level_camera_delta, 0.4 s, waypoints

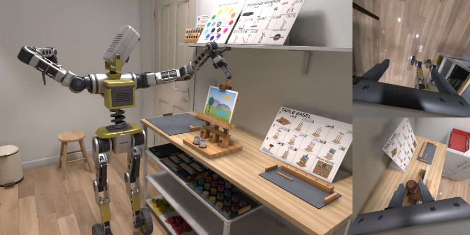R 319 170 1451, 49 77 -41, -44 -19 -88, 37. L -848 283 1690, 0 100 0, 85 0 53, 110. Base. Camera 612, 1 29 96, 100 -3 0

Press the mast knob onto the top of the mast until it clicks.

R468466503 L500500500
